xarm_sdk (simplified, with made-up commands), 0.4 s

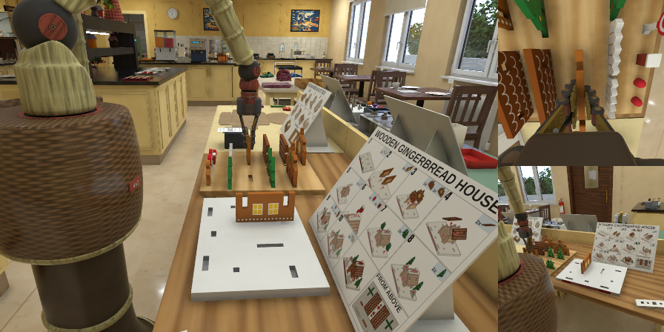R 440 484 83, 0 0 -100, -99 -17 0, 11. Base. Camera 594 -718 445, -12 93 -35, 99 13 1
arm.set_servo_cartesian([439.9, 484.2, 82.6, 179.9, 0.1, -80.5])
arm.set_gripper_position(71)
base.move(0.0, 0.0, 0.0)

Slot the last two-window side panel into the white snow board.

arm.set_servo_cartesian([440.1, 484.7, 98.2, 179.8, 0.1, -80.5])
arm.set_gripper_position(1)
base.move(0.0, 0.1, 0.0)
